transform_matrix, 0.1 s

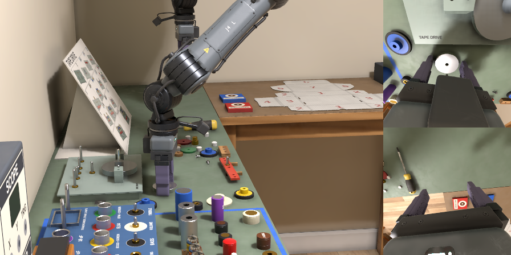R 138 -223 179, 1 3 -100, 6 -100 -2, 94. L 231 449 13, 0 0 -100, -17 -99 0, 68. Base. Camera 267 1793 526, -7 -96 -27, -100 8 -2
right matrix: 0.998 0.064 0.014 0.138 0.064 -0.998 0.026 -0.223 0.016 -0.025 -1.000 0.179; gripper: 0.094
left matrix: 0.986 -0.169 0.004 0.231 -0.169 -0.986 0.004 0.449 0.003 -0.004 -1.000 0.013; gripper: 0.068
base: 0.000 0.000 0.000

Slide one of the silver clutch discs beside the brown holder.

right matrix: 0.998 0.064 0.015 0.138 0.063 -0.998 0.026 -0.223 0.016 -0.025 -1.000 0.179
left matrix: 0.987 -0.161 0.004 0.231 -0.161 -0.987 0.004 0.449 0.003 -0.004 -1.000 0.013; gripper: 0.028
